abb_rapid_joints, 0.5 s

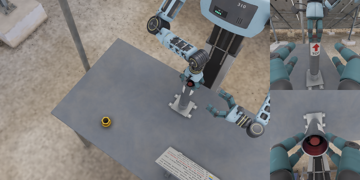R joints 45 14 -65 104 48 -108 168, 376 0 300, 0 -1 -100, -7 -100 1, 43, tips 19 -29 130, 19 29 131, -19 29 131, -19 -29 131. L joints 7 26 -7 74 115 -98 -11, 394 153 305, -13 -99 0, -99 13 0, 85, tips 18 50 131, 19 -51 131, -19 -51 131, -19 50 131. Torso joints 943. Base. Camera 1036 175 1477, -35 -29 -89, -59 81 -3
T_ROB_R: MoveAbsJ [44.9,14.0,-65.4,104.4,48.1,-107.9,167.8], vmax, fine, tool0;
T_ROB_R: g_MoveTo 42.7;
T_ROB_R: Set_thumb [19.1,-29.5,130.4];
T_ROB_R: Set_index [18.6,29.4,130.8];
T_ROB_R: Set_middle [-18.6,29.1,130.8];
T_ROB_R: Set_ring [-18.6,-29.3,130.7];
T_ROB_L: MoveAbsJ [6.7,26.0,-7.1,73.8,115.4,-98.3,-11.2], vmax, fine, tool0;
T_ROB_L: g_MoveTo 84.8;
T_ROB_L: Set_thumb [18.4,50.4,131.0];
T_ROB_L: Set_index [18.6,-50.6,131.0];
T_ROB_L: Set_middle [-18.6,-50.6,131.1];
T_ROB_L: Set_ring [-18.6,50.1,131.1];
Set_torso [942.8];
Set_base [0.0,0.0,0.0];

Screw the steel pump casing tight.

T_ROB_R: MoveAbsJ [48.6,15.5,-69.1,104.2,51.9,-105.1,144.6], vmax, fine, tool0;
T_ROB_R: g_MoveTo 54.8;
T_ROB_R: Set_thumb [18.9,-36.9,130.3];
T_ROB_R: Set_index [18.6,36.9,130.9];
T_ROB_R: Set_middle [-18.6,37.0,130.9];
T_ROB_R: Set_ring [-18.6,-37.0,130.8];
T_ROB_L: MoveAbsJ [6.8,26.0,-7.1,73.7,115.4,-98.3,-11.2], vmax, fine, tool0;
T_ROB_L: Set_thumb [18.4,50.3,131.0];
T_ROB_L: Set_index [18.6,-50.8,130.6];
T_ROB_L: Set_middle [-18.6,-51.2,131.6];
T_ROB_L: Set_ring [-18.6,50.5,131.1];
Set_base [0.0,0.2,0.0];
